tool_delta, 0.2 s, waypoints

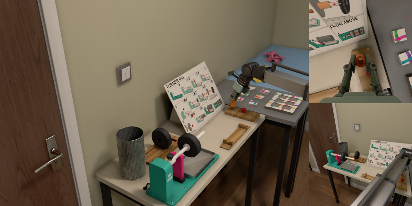R 410 823 1644, -27 91 32, 79 2 61, 24. Camera 915, -2 45 89, 100 5 0

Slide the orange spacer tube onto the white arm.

R493458468521497504490
